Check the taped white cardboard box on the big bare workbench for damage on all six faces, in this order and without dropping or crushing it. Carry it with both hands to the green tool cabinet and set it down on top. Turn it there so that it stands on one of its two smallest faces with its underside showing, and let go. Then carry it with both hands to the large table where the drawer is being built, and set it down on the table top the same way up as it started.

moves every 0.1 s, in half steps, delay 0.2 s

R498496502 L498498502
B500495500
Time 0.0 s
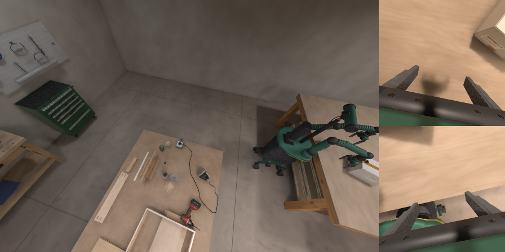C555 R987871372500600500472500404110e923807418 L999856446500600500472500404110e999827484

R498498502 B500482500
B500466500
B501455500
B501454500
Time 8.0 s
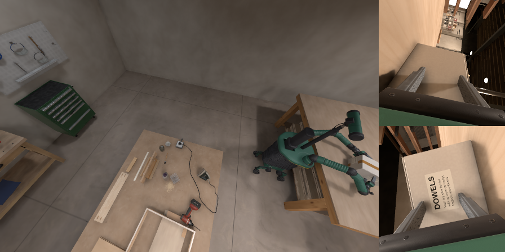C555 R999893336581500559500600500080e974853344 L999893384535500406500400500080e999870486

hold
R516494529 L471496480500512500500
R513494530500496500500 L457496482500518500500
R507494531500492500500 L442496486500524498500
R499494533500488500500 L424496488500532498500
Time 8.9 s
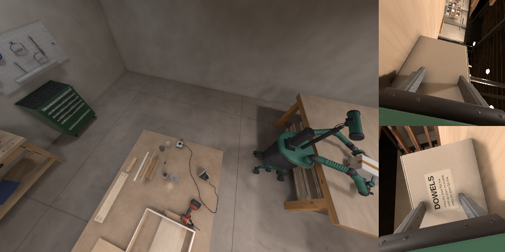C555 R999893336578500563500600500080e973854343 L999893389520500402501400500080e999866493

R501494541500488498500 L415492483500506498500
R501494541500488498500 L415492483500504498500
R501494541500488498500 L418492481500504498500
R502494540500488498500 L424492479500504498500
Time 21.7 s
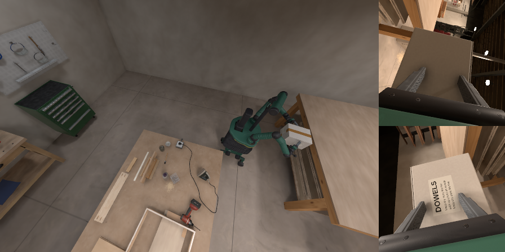C555 R865864439581501559499600500079e759817444 L888864496517500401501400500079e811831602

B428500500
B429500500
B430500499
B431500499
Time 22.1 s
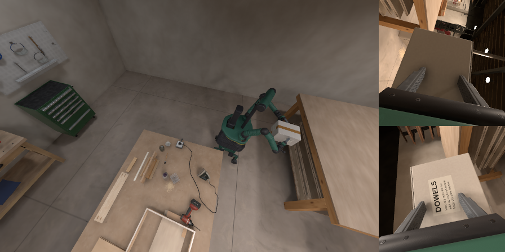C555 R835864452581501559499600500079e729817456 L858864509517500401501400500079e781831614

B433500500
B435500500
B436500500
L477486470 B438500500
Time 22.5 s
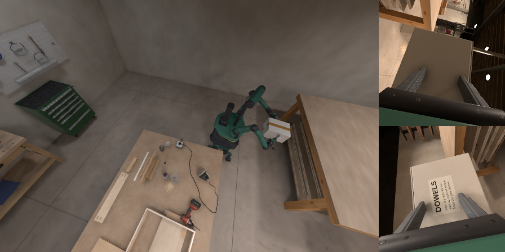C555 R806864463581501559499600500079e701817467 L830864520517500401501400500079e753831625

B441500499
B443500499
B445500500
B447500500
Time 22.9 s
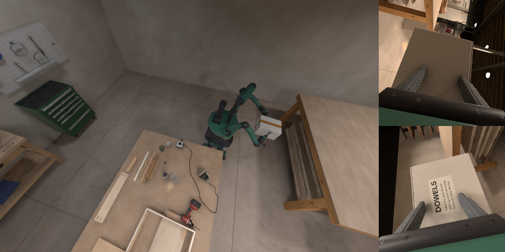C555 R781864473581501559499600500079e676817477 L804864530517500401501400500079e728831635

B450500500
B453500500
B456500500
B459500500
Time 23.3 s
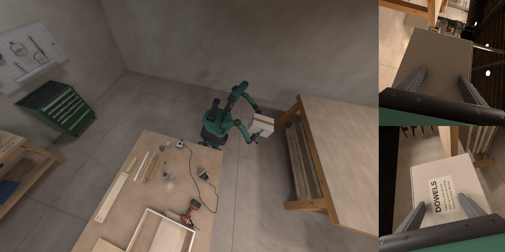C555 R759864482581501559499600500079e655817486 L783864539517500401501400500079e707831644

B462500500
B466500500
B469500499
B472500499
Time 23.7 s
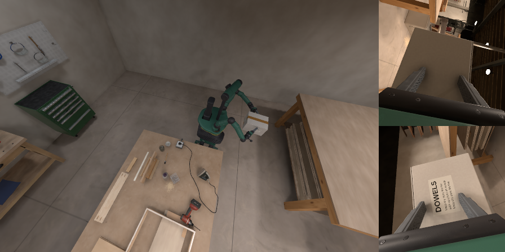C555 R743864488581501559499600500079e639817492 L766864545517500401501400500079e692831650

B475500500
B479500500
B482500500
B486500500
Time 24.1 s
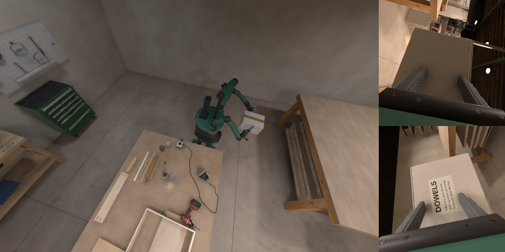C555 R731864493581501559499600500079e628817496 L755864550517500401501400500079e681831654

B490500500
B493500500
hold
B498500500
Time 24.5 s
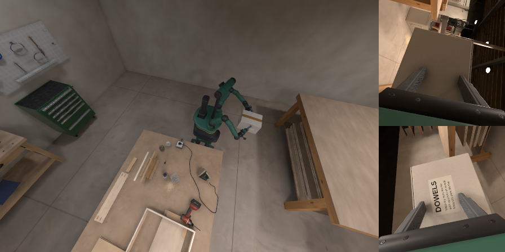C555 R726864495581501559499600500079e624817498 L750864552517500401501400500079e677831656

B496500500
B493500500
B489500500
B485500500
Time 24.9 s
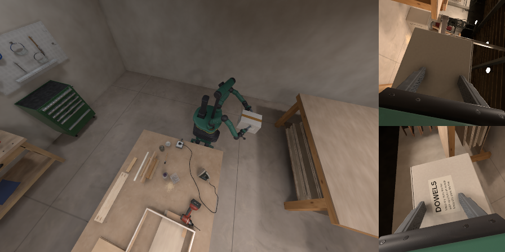C555 R725864495581501559499600500079e622817499 L749864552517500401501400500079e675831657

B481500500
B478500500
B475500500
B471500500
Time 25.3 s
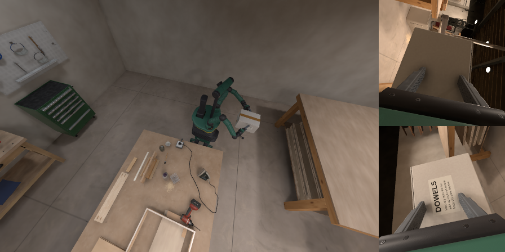C555 R718864498581501559499600500079e614817502 L742864555517500401501400500079e667831660

B467500500
B464500500
B461500500
B458500500
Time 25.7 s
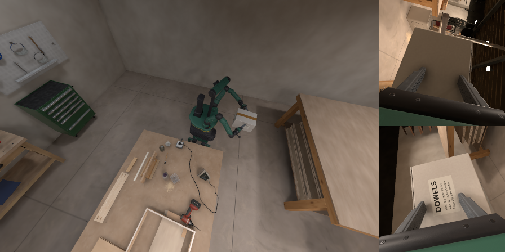C555 R706864503581501559499600500079e601817508 L729864560517500401501400500079e654831665

B455500500
B452500500
B450500500
B447500500
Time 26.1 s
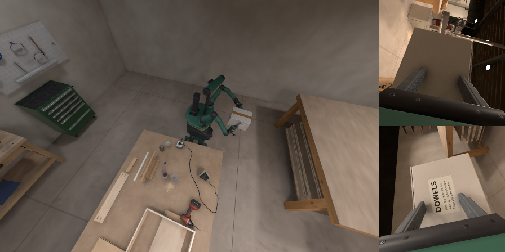C555 R688864511581501559499600500079e583817515 L711864567517500401501400500079e635831673

B444500500
B442500500
B440500500
B438500500
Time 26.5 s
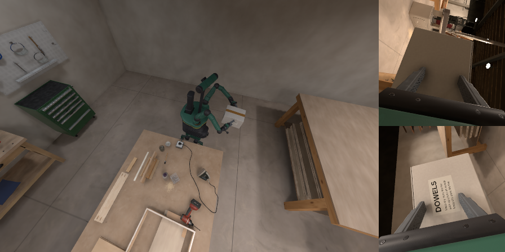C555 R665864520581501559499600500079e560817524 L689864577517500401501400500079e613831682

B436500500
B434500500
B432500500
B430500500
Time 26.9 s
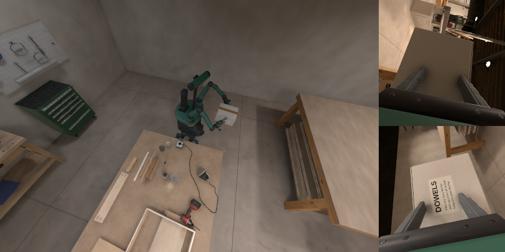C555 R639864530581501559499600500079e533817535 L663864587517500401501400500079e586831693

B429501499
B429501499
B428500500
B427500500
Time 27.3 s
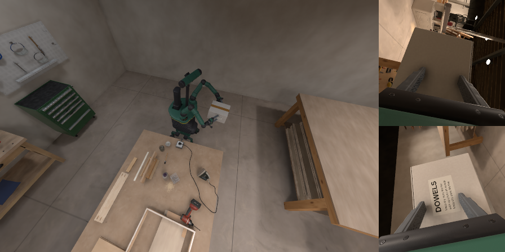C555 R610864542581501559499600500079e504817547 L634864599516500401501400500079e557831705

B426500500
B425500500
B425500500
B426500500
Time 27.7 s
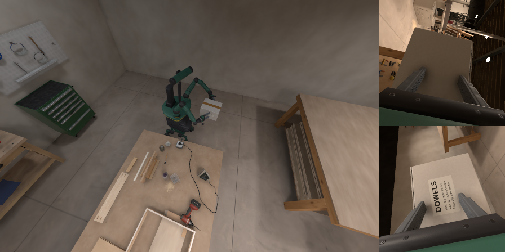C555 R580864555581501559499600500079e474817560 L604864612516500401501400500079e527831718

B426500500
B426500500
B426500500
B427500500
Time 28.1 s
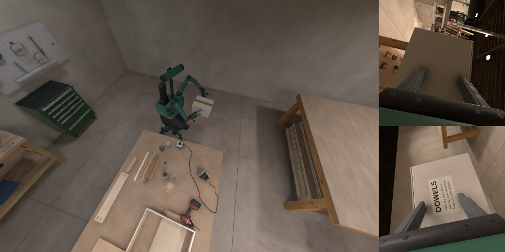C555 R549864567581501559499600500079e443817573 L573864624516500401501400500079e496831730

B428500500
B429500500
B431500500
B432500500
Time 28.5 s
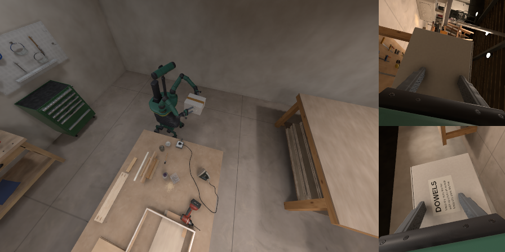C555 R519864580581501559499600500079e413817585 L543864637516500401501400500079e466831743

B433500500
B435500500
B437500500
B439500500
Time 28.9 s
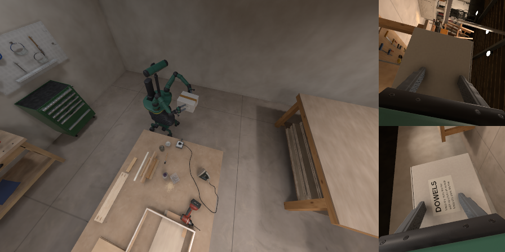C555 R491864591581501559499600500079e385817596 L515864648516500401501400500079e438831754

B441500500
B443500500
B445500500
B448500499
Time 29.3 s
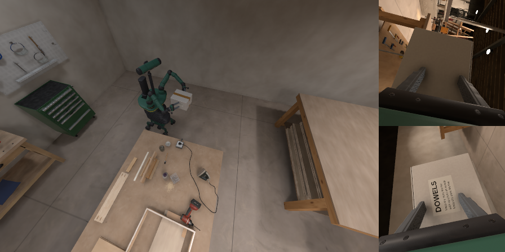C555 R466864602581501559499600500079e361817606 L490864658516500401501400500079e414831764

B451500499
B454500500
B457500500
B460500500
